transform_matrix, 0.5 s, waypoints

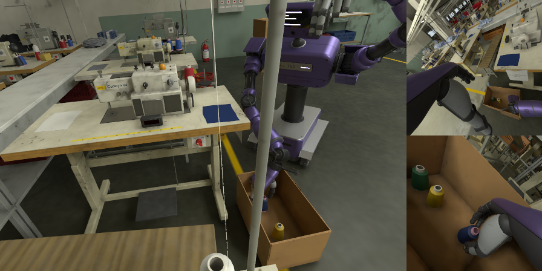R 908 124 101, -9 4 -99, 88 -46 -10, 73, tips 26 32 218, 42 131 220, 11 132 219, -17 70 116, -37 69 104. L 728 230 1129, 0 0 -100, -100 0 0, 168, tips 26 19 216, 41 -182 218, 11 -183 219, -17 -70 115, -37 -68 105. Camera 1937 459 1270, -66 -53 -53, -59 80 -6
right matrix: 0.466 0.880 -0.093 0.908 0.885 -0.464 0.037 0.124 -0.011 -0.099 -0.995 0.101; gripper: 0.073; thumb: 0.026 0.032 0.218; index: 0.042 0.131 0.220; middle: 0.011 0.132 0.219; ring: -0.017 0.070 0.116; little: -0.037 0.069 0.104
left matrix: 0.003 -1.000 -0.002 0.728 -1.000 -0.003 0.002 0.230 -0.002 0.002 -1.000 1.129; gripper: 0.168; thumb: 0.026 0.019 0.216; index: 0.041 -0.182 0.218; middle: 0.011 -0.183 0.219; ring: -0.017 -0.070 0.115; little: -0.037 -0.068 0.105

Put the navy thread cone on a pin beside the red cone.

right matrix: 0.462 0.883 -0.077 0.908 0.887 -0.461 0.032 0.125 -0.007 -0.083 -0.996 0.095; gripper: 0.072; thumb: 0.026 0.032 0.217; index: 0.042 0.131 0.219; middle: 0.011 0.131 0.219; ring: -0.017 0.071 0.115
left matrix: 0.002 -1.000 0.000 0.728 -1.000 -0.002 0.001 0.230 -0.001 0.000 -1.000 1.129; middle: 0.010 -0.183 0.219; ring: -0.017 -0.070 0.116
